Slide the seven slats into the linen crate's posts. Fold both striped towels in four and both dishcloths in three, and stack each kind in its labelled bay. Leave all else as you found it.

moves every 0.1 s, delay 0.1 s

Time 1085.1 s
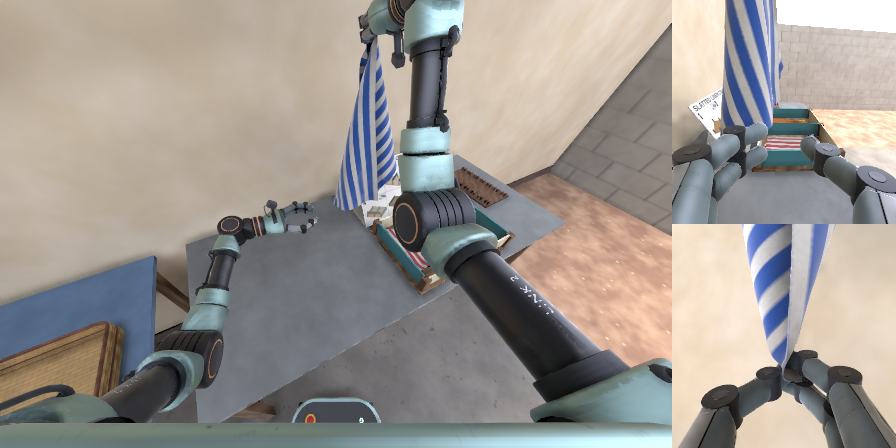C548 R520521408481534592405517474000t500502642i512502647m488498645e539567311 L481629374592509537537500407029t500524645i512477646m488477647e431624272 E500548

hold
hold
hold
hold
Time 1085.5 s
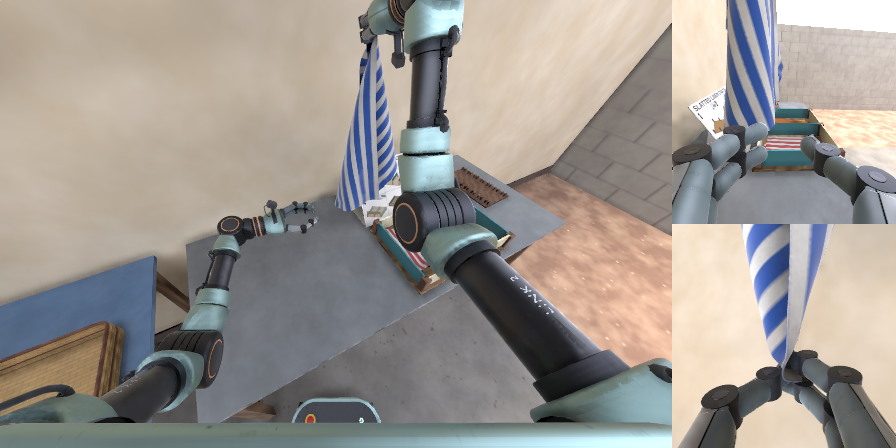C548 R520521408481534592405517474000t500502642i512502647m488498645e539567311 L481629374592509537537500407029t500524645i512477646m488477647e431624272 E500548

hold
hold
hold
hold
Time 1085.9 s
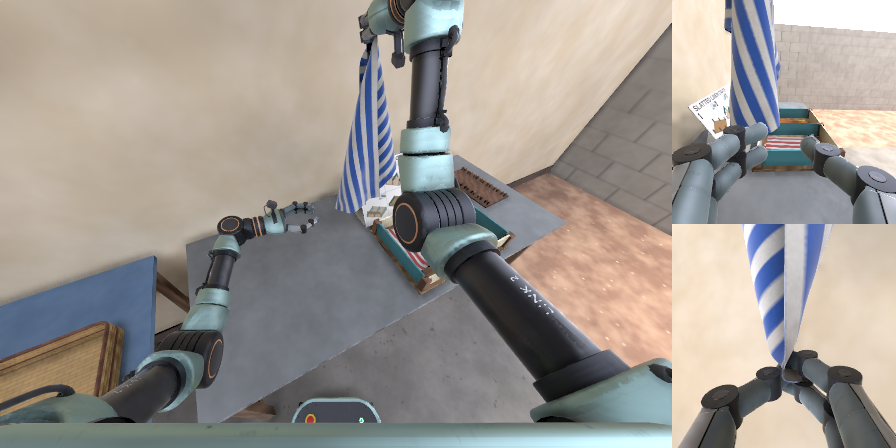C548 R520521408481534592405517474000t500502642i512502647m488498645e539567311 L481629374592509537537500407029t500524645i512477646m488477647e431624272 E500548

hold
hold
hold
R500499498501499495500
